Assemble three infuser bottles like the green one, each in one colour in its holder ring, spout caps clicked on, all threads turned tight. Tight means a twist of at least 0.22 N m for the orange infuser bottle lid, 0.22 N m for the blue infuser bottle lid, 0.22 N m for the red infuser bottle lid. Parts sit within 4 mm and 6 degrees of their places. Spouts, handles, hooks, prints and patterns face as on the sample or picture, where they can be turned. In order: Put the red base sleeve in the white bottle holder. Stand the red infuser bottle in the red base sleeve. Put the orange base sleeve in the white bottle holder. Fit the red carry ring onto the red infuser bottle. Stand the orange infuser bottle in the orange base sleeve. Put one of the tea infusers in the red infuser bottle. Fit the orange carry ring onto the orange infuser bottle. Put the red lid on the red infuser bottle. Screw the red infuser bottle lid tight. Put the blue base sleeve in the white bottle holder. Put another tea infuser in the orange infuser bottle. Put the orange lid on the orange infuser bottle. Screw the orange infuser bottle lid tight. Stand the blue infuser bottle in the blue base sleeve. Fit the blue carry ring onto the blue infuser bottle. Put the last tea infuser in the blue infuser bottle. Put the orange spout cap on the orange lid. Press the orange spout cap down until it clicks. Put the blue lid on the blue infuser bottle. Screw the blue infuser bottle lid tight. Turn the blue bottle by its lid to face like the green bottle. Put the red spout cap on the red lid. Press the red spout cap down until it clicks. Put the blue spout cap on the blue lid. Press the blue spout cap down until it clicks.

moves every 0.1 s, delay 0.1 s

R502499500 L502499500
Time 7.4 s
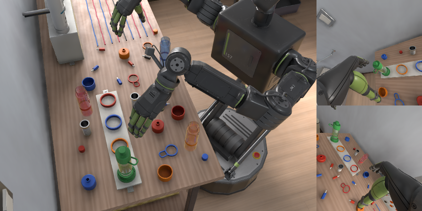C555 R474705489500600501424501435096t515488623i521606624m504606625r487607622l472604602e492698567 L492707383501600500575499566096t515512623i521394624m504394625r487393622l472396602e579684378

hold
Li501500500r500511501l500502501
Li502500500m501500500r500542494l502524507
Lm502500500r502564467l506554496
Li502500500r503552448l507561468
Lr502524456l504538454
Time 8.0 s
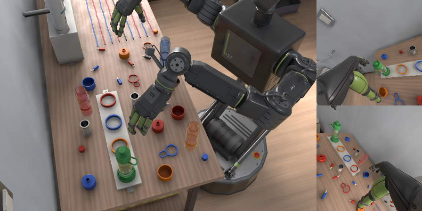C555 R474705489500600501424501435096t515488623i521606624m504606625r487607622l472604602e492698567 L492707383501600500575499566096t515512623i523395624m505394625r488436614l474422609e579684378

Ll502512463
Lr500500495l500500483
Lr500499495l501500494
Lr500499496
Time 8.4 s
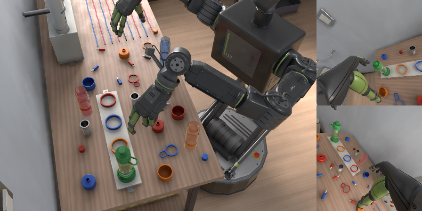C555 R474705489500600501424501435096t515488623i521606624m504606625r487607622l472604602e492698567 L492707383501600500575499566096t515512623i524395624m506394625r490460570l478461562e579684378

Ri501500500r500489501l500498501
Ri502500500m501500500r500458494l502476507
Rm502500500r502436467l506446496
Rm502500500r503449447l507439468
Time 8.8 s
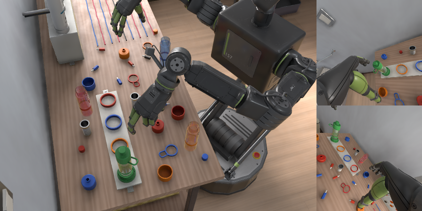C555 R474705489500600501424501435096t515488623i522605624m504606625r487591622l472598605e492698567 L492707383501600500575499566096t515512623i524395624m506394625r490460567l479461559e579684378

Ri501500500r502476456l504462454
Rl502488463
Rl500500483
Rr500501495l501500494
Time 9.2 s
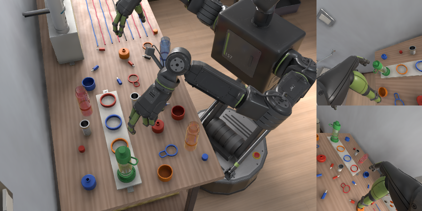C555 R474705489500600501424501435096t515488623i524605624m506606625r490540571l478539565e492698567 L492707383501600500575499566096t515512623i524395624m506394625r490460567l479461559e579684378

Rr500500498 L501499500
Rr500500498 L501499502502500501500
Rr500500498 L500500504504499502500
Rr500500498 L500501506506499503500e501499499
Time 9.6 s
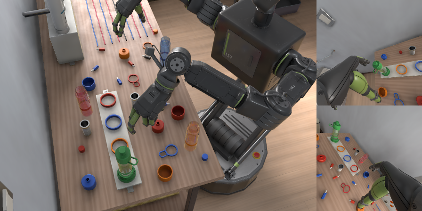C555 R474705489500600501424501435096t515488623i524605624m506606625r490540568l479539560e492698567 L492707384500600501575499566096t515512623i524395624m506394625r490460567l479461559e579684377

L499501510509498504500e504497498
L499500513512497505500e504497498
L498501516515497505500e506498497
L498500518518496505500e505499497
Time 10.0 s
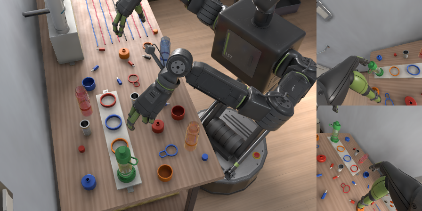C555 R474705489500600501424501435096t515488623i524605624m506606625r490540566l479539559e492698567 L490708389494599514574495568096t515512623i524395624m506394625r490460567l479461559e581684377

L498499520521494506500e506499496
L499497523524492506500e508499495
L500494525527491505500e509498495
L500491526530490504500e509498495
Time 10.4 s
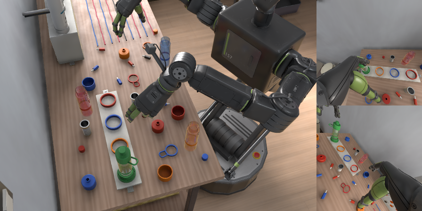C555 R474705489500600501424501435096t515488623i524605624m506606625r490540566l479539559e492698567 L488708399483589543568479570096t515512623i524395624m506394625r490460567l479461559e584683375

L501489525533488503500e510498494
L501485523537486501500e512498494
L501481522540484500500e512499494
L501477518542483498500e513499494
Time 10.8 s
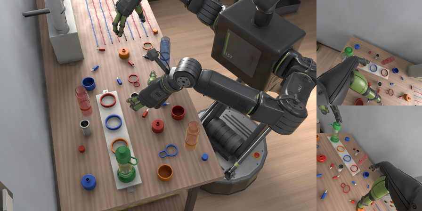C555 R474705489500600500424501435096t515488623i524605624m506606625r490540566l479539559e492698567 L487702411468557576557448563096t515512623i524395624m506394625r490460567l479461559e589682372

L502473514545482495500e515499493
L503471509547481492500e514497494
L506469506549480490500e518495494
R501499500 L509468505550481488500e521492495
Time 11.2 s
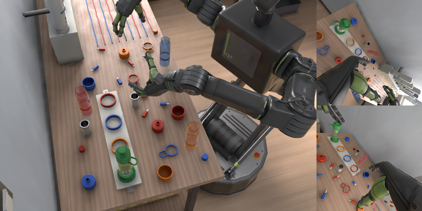C555 R474705489500600500424501435096t515488623i524605624m506606625r490540566l479539559e492698567 L486689418446503584539412529096t515512623i524395624m506394625r490460567l479461559e595681370

L514470505551481486500e524489496
L519474504551482483500e527486498
L522481502552482480500e528485500
L521487496554481479500e529487500
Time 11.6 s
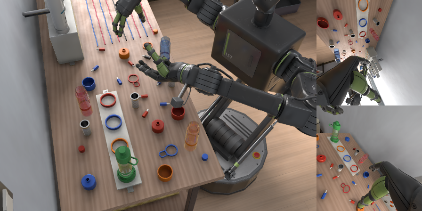C555 R474705489500600501424501435096t515488623i524605624m506606625r490540566l479539559e492698567 L490675419421463549520409465096t515512623i524395624m506394625r490460567l479461559e606676368

L516491488555479480500
L506491478556477482500
L494488469555475487500
L485487462551474492500
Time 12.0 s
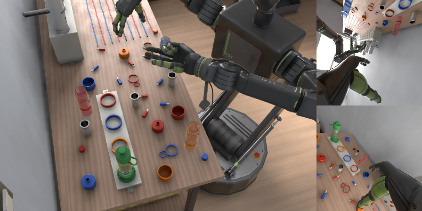C555 R474705489500600500424501435096t515488623i524605624m506606625r490540566l479539559e492698567 L495670412404473490521459411096t515512623i524395624m506394625r490460567l479461559e616671369

L481490458548474494500
L483495457546474495500
L487502459545474496500e479509500
L491509463543475496500e479511499
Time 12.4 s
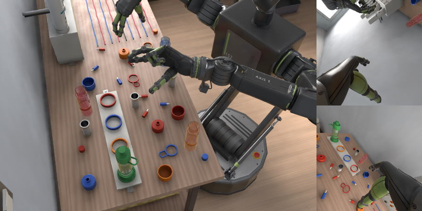C555 R474705489500600501424501435096t515488623i524605624m506606625r490540566l479539559e492698567 L488668392417509445556523420096t515512623i524395624m506394625r490460567l479461559e611671369

L496517468541476494500e480510500
L500522475539477494500e481508502
L504526482537477493500e482508502
L507527487534478492500e483508502
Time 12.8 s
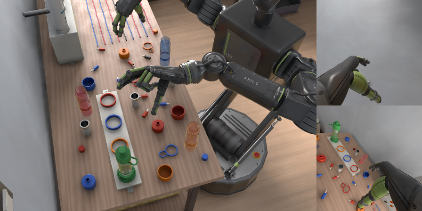C555 R474705489500600501424501435096t515488623i524605624m506606625r490540566l479539559e492698567 L487677378442554439580553472096t515512623i524395624m506394625r490460567l479461559e603676369

L510528492531480491500e485507503
L512528497528481491500e486507503
L513526501525482490500e486507503
L513523504522484490500e487506503
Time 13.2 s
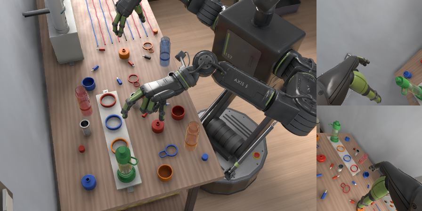C555 R474705489500600501424501435096t515488623i524605624m506606625r490540566l479539559e492698567 L491692375468585459587544524096t515512623i524395624m506394625r490460567l479461559e596679370

L514521506520486491500e489506502
L514517507517488491500e490506502
L513514507514489491500e491505503
L511511507512491492500e492504503
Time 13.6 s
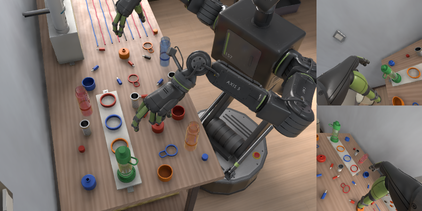C555 R474705489500600501424501435096t515488623i524605624m506606625r490540566l479539559e492698567 L497702379488598483583520552096t515512623i524395624m506394625r490460567l479461559e591682371

L510509506509493494500e494503502
L509506505507494495500e496503501
L507504504505496496500
L504501502503498498500
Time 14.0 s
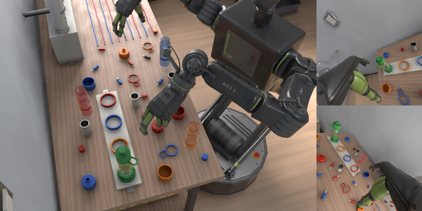C555 R474705489500600501424501435096t515488623i524605624m506606625r490540566l479539559e492698567 L502707382498600498577503564096t515512623i524395624m506394625r490460567l479461559e589684371

hold
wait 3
L502499499
L503498499
hold
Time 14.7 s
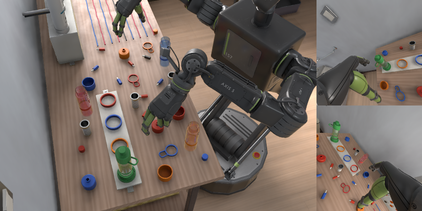C555 R474705489500600501424501435096t515488623i524605624m506606625r490540566l479539559e492698567 L502707383500600500576500565096t515512623i524395624m506394625r490460567l479461559e588684372

hold
hold
R502497500 L502498500
R502492500e500493500 L502492500e500493500
R502484500e500485500 L502484500e499485500
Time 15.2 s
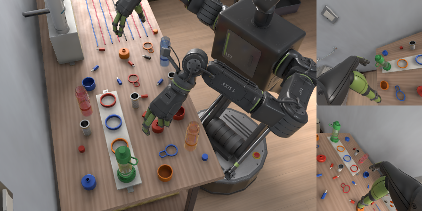C555 R474705489500600501424501435096t515488623i524605624m506606625r490540566l479539559e492698567 L503707383500600500576500565096t515512623i524395624m506394625r490460567l479461559e589684371

R501477499e500479500 L501477500e499478501
R501473500e499477498 L501474500e499477502
R502474500e499478498 L502474500e499478502
R502478500e500480499 L502478500e499480501
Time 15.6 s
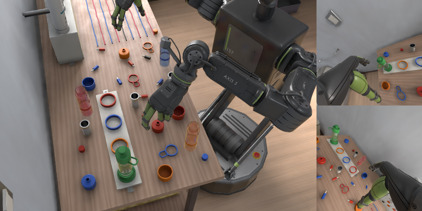C555 R474695489500600500424501435096t515488623i524605624m506606625r490540566l479539559e492690567 L503698383500600500576500565096t515512623i524395624m506394625r490460567l479461559e589676372

R502480500e500481500 L501480500e499481500
R502479500e500480500 L501479500e499480500
R502479500e500479500 L502479500e500479500
R502479500e500480501 L502479500e500480500
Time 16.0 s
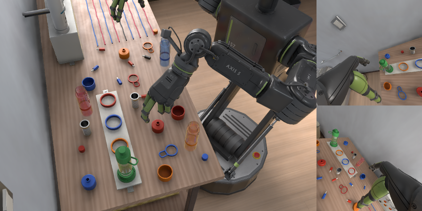C555 R474686489500600501424501435096t515488623i524605624m506606625r490540566l479539559e492681567 L503688383500600500576500565096t515512623i524395624m506394625r490460567l479461559e588667372

R502483500e501482502 L502483500e500482499
R502490500e501488503 L502491500e500488499
hold
R501499500
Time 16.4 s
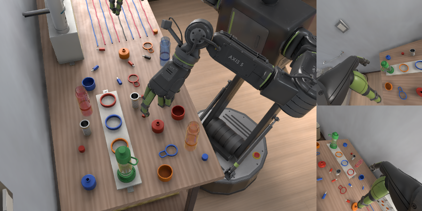C555 R474680489500600501424501435096t515488623i524605624m506606625r490540566l479539559e492673567 L503682383500600500576500565096t515512623i524395624m506394625r490460567l479461559e589659371

hold
hold
hold
B502501494
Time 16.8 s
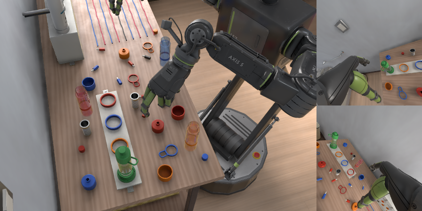C555 R474680489500600501424501435096t515488623i524605624m506606625r490540566l479539559e492673567 L503682383500600500576500565096t515512623i524395624m506394625r490460567l479461559e589659371

B509504480
B517507463
B524509449
B527511442
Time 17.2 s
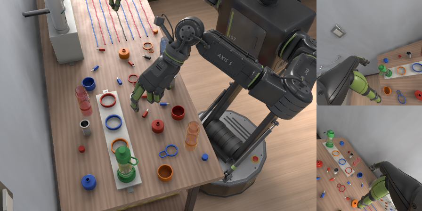C555 R473679495500600500419500441096t515488623i524605624m506606625r490540566l479539559e495673570 L493682386500600500581500559096t515512623i524395624m506394625r490460567l479461559e580659368

L499500498 B526511442
B522509450
B516506465
B507503484
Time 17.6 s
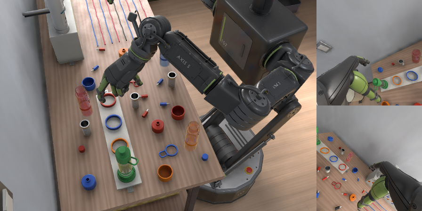C555 R469680503501600501411501455096t515488623i524605624m506606625r490540566l479539559e505673575 L472682393501600500589499545096t515512623i524395624m506394625r490460567l479461559e555659363

hold
hold
hold
hold
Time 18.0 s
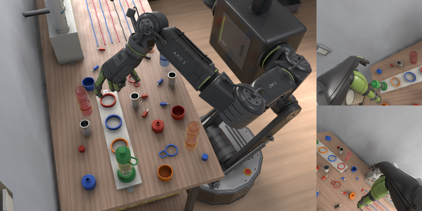C555 R470679506500600500410500456096t515488623i524605624m506606625r490540566l479539559e507673577 L471681395500600500590500544096t515512623i524395624m506394625r490460567l479461559e551659362

hold
R500499498
hold
hold
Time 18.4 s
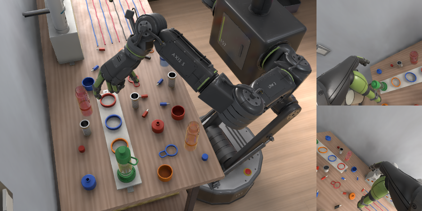C555 R469680505501600501410501456096t515488623i524605624m506606625r490540566l479539559e507673576 L470682395501600500590499544096t515512623i524395624m506394625r490460567l479461559e551659362

hold
R500503492t500503501i500496501m500496500
R497509482t500512501i500485501m500488500
R496516473m500488500
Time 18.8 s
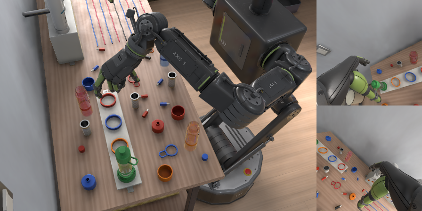C555 R469681503500600500410501456096t515489623i524603625m506604625r490540566l479539559e507673576 L471682395500600500590500544096t515512623i524395624m506394625r490460567l479461559e551659362

R498521466t500513500i500489500m500488500 L501500499
R500526461t500505500m500495500
R502530459t500506500i500497500m500495500
R505532459t500506500m500498500
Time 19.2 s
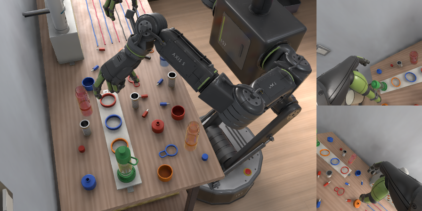C555 R468691487501600501410501456072t515503624i524589626m506591625r490540566l479539559e500670569 L470682395500600500590500544096t515512623i524395624m506394625r490460567l479461559e551659362

R508533459t501518499i500493500m500493499r500501498l500501498e480494474
R511534461t500506500i500497500m500497500r500501500l500501500
R514534462t500496500i500501500m500499500l500500501
R517535464r500500501
